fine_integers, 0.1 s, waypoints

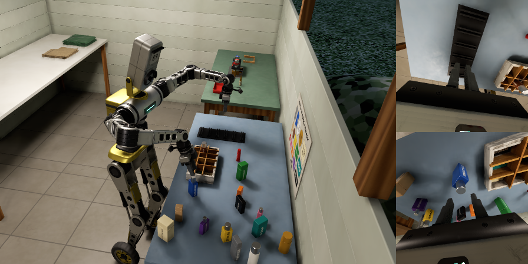R 444 -152 160, 33 7 -94, -21 98 0, 41. L 389 460 196, 0 0 -100, 25 -97 0, 13. Base. Camera 924 -1293 1189, -32 78 -54, 91 41 5
44359,-15200,15957,-2925,27798,557,4135,38851,45997,19563,31132,3971,-6,1269,0,0,0

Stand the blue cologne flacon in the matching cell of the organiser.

44355,-15188,15712,-2807,27808,541,4226,38878,45981,19553,31130,3856,7,1270,-42,-6,2
